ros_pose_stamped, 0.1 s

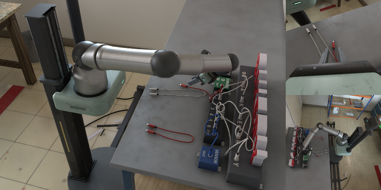R 461 199 877, -68 21 -71, 29 96 0, 30. Base. Camera 589 -947 1764, -24 72 -65, 96 28 -4
pose: {position: {x: 0.4613, y: 0.1994, z: 0.8766}, orientation: {x: -0.134, y: -0.914, z: -0.058, w: 0.378}}
gripper: {position: 0.0296}
base: {forward: 0.0000, left: 0.0000, turn_left: 0.000}

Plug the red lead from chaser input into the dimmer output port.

pose: {position: {x: 0.4529, y: 0.2025, z: 0.8709}, orientation: {x: -0.141, y: -0.921, z: -0.057, w: 0.358}}
gripper: {position: 0.0206}
base: {forward: 0.0000, left: 0.0002, turn_left: 0.000}
